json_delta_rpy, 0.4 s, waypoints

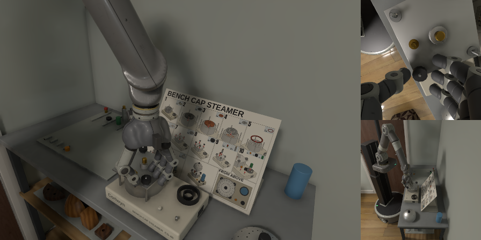R 473 -101 946, 0 0 -100, 100 -2 0, 35, tips 0 -30 176, 30 28 178, 0 29 178, -30 28 178. Base. Camera 282 -511 1342, 51 73 -45, 84 -54 7

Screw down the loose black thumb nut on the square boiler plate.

{"arm": {"position": {"x": 0.1, "y": 0.0, "z": -5.1}, "rotation": {"roll": 0.0, "pitch": 0.0, "yaw": 14.3}, "thumb": {"thumb_x": 0.0, "thumb_y": -0.1, "thumb_z": -0.1}, "index": {"index_x": 0.0, "index_y": -0.1, "index_z": -0.1}, "middle": {"middle_x": 0.0, "middle_y": 0.1, "middle_z": -0.1}, "ring": {"ring_x": 0.0, "ring_y": -0.6, "ring_z": -0.1}}}
